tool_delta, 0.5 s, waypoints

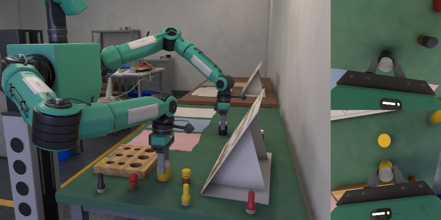R -11 407 954, 0 100 0, -28 0 -96, 41. L 273 407 1440, 0 100 0, -27 0 -96, 41. Base. Camera 1250, 0 22 98, 100 2 0

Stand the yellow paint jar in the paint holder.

R500500486500499501495 L498501488500500502495 B500500500
